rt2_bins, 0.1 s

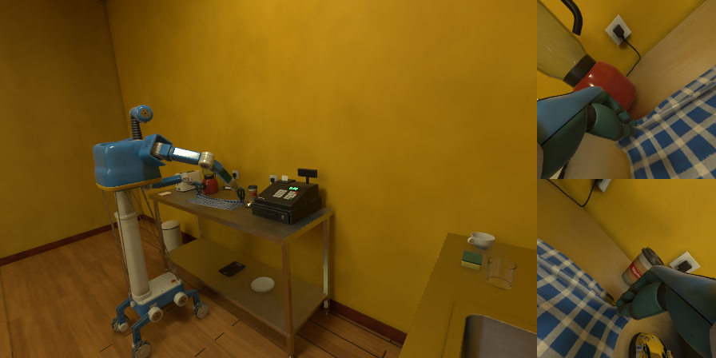R 663 -363 37, 16 2 -99, 98 15 16, 0, tips 14 38 126, 21 50 125, 6 48 126. L 589 142 37, 15 3 -99, -98 -15 -15, 0, tips 13 -40 125, 22 -50 125, 6 -51 126. Base. Camera -687 -1903 656, 72 65 -22, 66 -75 -6

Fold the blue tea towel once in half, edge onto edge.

0 128 128 128 128 128 128 255 128 128 128 128 128 128 128 128 128 128 128 128 128 128 128 254 128 128 128 128 128 128 128 128 128 128 128 128
